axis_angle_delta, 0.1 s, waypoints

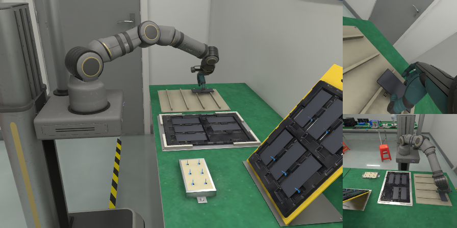R 543 324 23, 0 -1 -100, -2 100 -1, 32, tips 13 9 91, 13 70 92, 5 37 62. Base. Camera 242 -985 497, 11 90 -42, 99 -11 1

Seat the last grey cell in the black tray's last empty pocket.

position: 0.0 0.0 0.0; rotation: 0.44 0.45 -0.78 0.2; gripper: 3.1; thumb: 0.0 0.1 0.0; index: 0.0 0.0 0.0; middle: 0.0 0.0 0.0
base: 0.0 0.0 0.0
